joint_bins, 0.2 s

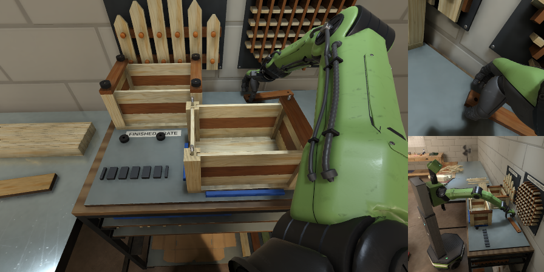R joints -59 125 62 14 147, 573 -596 888, 10 6 -99, 91 -41 6, 53, tips 15 12 125, 23 81 126, 6 81 126, -10 40 66. Torso joints 610. Base. Head -35 47. Camera 115 -46 1365, 56 -39 -73, -58 -82 0

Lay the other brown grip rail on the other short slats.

121 130 124 127 129 142 128 128 128 128 128 128 128 128 128 128 128 128 128 128 128 128 128 128
